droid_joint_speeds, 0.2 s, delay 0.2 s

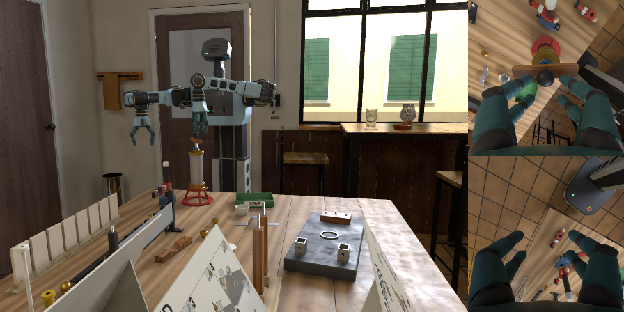R joints 80 80 -79 127 -91 92 102, 379 -299 251, 0 0 -100, -57 82 0, 66, tips 19 -41 131, 19 41 131, -19 41 131, -19 -41 131. L joints 94 26 -81 95 -86 100 -74, 464 55 328, 0 0 -100, -81 -59 0, 39, tips 18 27 131, 19 -28 131, -19 -26 131, -19 27 131. Torso joints 783. Base. Camera 1956 734 514, -93 -32 -18, -33 95 -1

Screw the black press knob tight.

[0.00, 0.00, 0.00, 0.00, 0.00, 0.00, 0.00, 0.41, 0.000, 0.000, 0.000, 0.000, 0.000, 0.000, 0.000, 0.000, 0.000, 0.000, 0.000, 0.000, 0.04, -0.11, -0.04, -0.04, 0.01, -0.06, 2.26, 0.65, 0.000, 0.000, 0.000, 0.000, 0.000, 0.000, 0.000, 0.000, 0.000, 0.000, 0.000, 0.000, 0.000, 0.000, 0.000, 0.00]
